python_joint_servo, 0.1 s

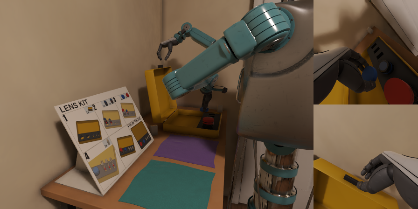R joints 84 8 -25 46 53 -78 1, 684 -99 400, -3 36 -93, 92 38 11, 18, tips 15 30 124, 21 63 125, 4 63 126. L joints 61 8 -86 100 30 -60 30, 397 -126 130, 16 -2 -99, -45 89 -9, 40, tips 14 -20 124, 21 -75 125, 3 -76 125. Torso joints 359. Base. Camera -108 814 407, 66 -71 -24, -73 -68 0
right.servo_j([1.465, 0.139, -0.442, 0.811, 0.930, -1.359, 0.021])
right.gripper.move(0.018)
right.move_thumb(0.015, 0.030, 0.124)
right.move_index(0.021, 0.063, 0.125)
right.move_middle(0.004, 0.063, 0.126)
left.servo_j([1.067, 0.142, -1.504, 1.740, 0.515, -1.048, 0.532])
left.gripper.move(0.040)
left.move_thumb(0.014, -0.020, 0.124)
left.move_index(0.021, -0.075, 0.125)
left.move_middle(0.003, -0.076, 0.125)
torso.move(0.359)
base.move(0.000, 0.000, 0.000)

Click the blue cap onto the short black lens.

right.move_index(0.021, 0.063, 0.126)
left.servo_j([1.098, -0.020, -1.511, 1.505, 0.604, -0.932, 0.396])
left.gripper.move(0.025)
left.move_thumb(0.017, -0.049, 0.115)
left.move_index(0.020, -0.055, 0.120)
left.move_middle(0.004, -0.067, 0.122)
